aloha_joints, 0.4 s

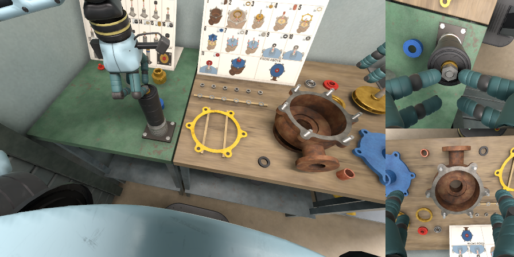R joints 136 61 -101 99 -62 115 132, 402 -299 1120, 0 0 -100, 0 100 0, 112, tips 19 -66 131, 19 66 131, -19 66 131, -19 -66 131. L joints 126 60 -101 122 116 -98 77, 367 203 1013, 0 0 -100, -97 -24 0, 17, tips 19 16 109, 19 -17 109, -19 -17 109, -19 16 109. Torso joints 603. Base. Camera 120 14 1288, 52 11 -85, 21 -98 0
[2.192, 1.042, -1.755, 2.138, 2.023, -1.703, 1.336, 0.15, 0.019, 0.016, 0.109, 0.019, -0.017, 0.109, -0.019, -0.017, 0.109, -0.019, 0.016, 0.109, 2.375, 1.063, -1.764, 1.728, -1.086, 2.008, 2.307, 1.00, 0.019, -0.066, 0.131, 0.019, 0.066, 0.131, -0.019, 0.066, 0.131, -0.019, -0.066, 0.131, 0.603, 0.000, 0.000, 0.000]

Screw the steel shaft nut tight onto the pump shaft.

[2.270, 1.029, -1.822, 2.179, 2.061, -1.664, 2.172, 0.16, 0.019, 0.016, 0.109, 0.019, -0.017, 0.109, -0.019, -0.017, 0.108, -0.019, 0.016, 0.109, 2.375, 1.064, -1.764, 1.730, -1.087, 2.007, 2.308, 1.00, 0.019, -0.066, 0.131, 0.019, 0.066, 0.131, -0.019, 0.066, 0.131, -0.019, -0.066, 0.131, 0.603, 0.000, 0.000, 0.000]
